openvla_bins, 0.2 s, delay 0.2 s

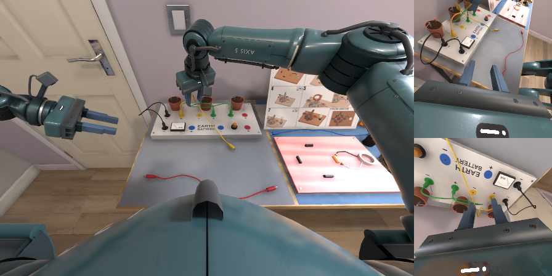R -48 -139 504, -15 41 90, -84 43 -33, 36. L -279 -37 407, 80 18 57, 29 73 -63, 36. Base. Head 0 49. Camera 442, 0 -66 -75

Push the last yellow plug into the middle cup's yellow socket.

156 146 120 98 142 110 84 128 128 128 128 128 128 83 128 128 128 128 128
